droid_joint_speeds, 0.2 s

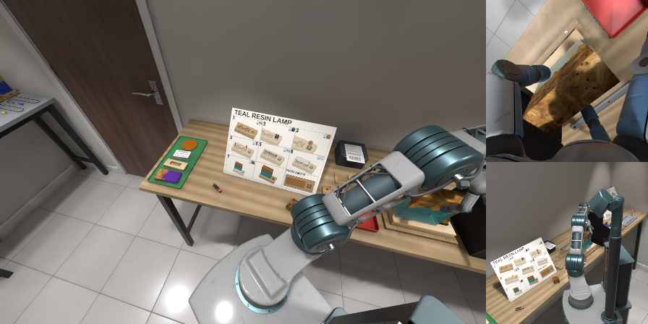R joints 93 21 34 64 -6 83 -56, -128 -593 172, 1 0 -100, 61 -80 1, 70, tips 0 -44 157, 124 0 138, 0 45 158, -124 0 139. Torso joints 588. Base. Camera 3 114 699, 53 -41 -74, -61 -79 0

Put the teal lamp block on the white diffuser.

[0.09, -0.06, 0.00, -0.24, -0.29, 0.24, 0.26, 0.57, 0.000, 0.000, 0.000, 0.000, 0.000, 0.000, 0.000, 0.000, 0.000, 0.000, 0.000, 0.000, 0.000, 0.000, 0.000, 0.00]
